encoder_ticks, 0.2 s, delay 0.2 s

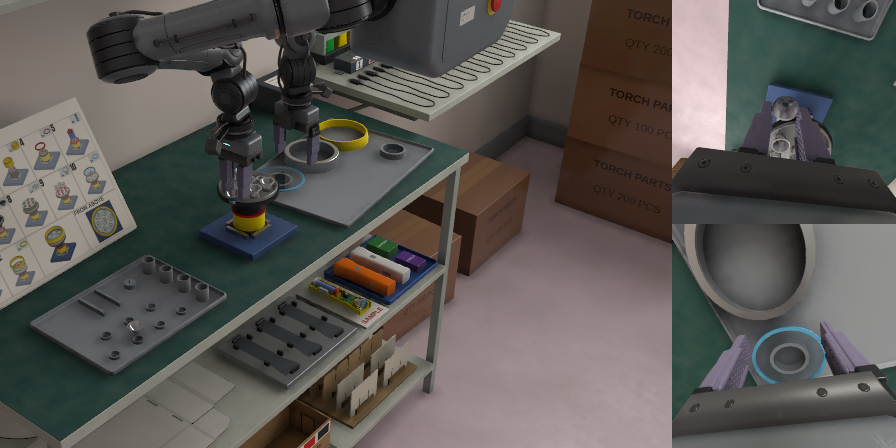R joints 76 26 -125 90 -49 -12 65, 410 -167 65, -1 0 -100, -100 2 1, 84. L joints 72 45 -108 125 -71 -28 79, 292 190 170, 0 0 -100, 100 3 0, 30. Torso joints 592. Base. Camera -791 1467 1125, 47 -71 -53, -82 -57 4
2912,2339,622,3073,1495,1909,2790,84,2866,2554,816,3469,1241,1727,2949,30,592,0,0,2048

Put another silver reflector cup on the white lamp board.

2912,2340,622,3074,1495,1909,2790,84,2944,2331,781,3375,1242,1813,3075,27,592,0,0,2048
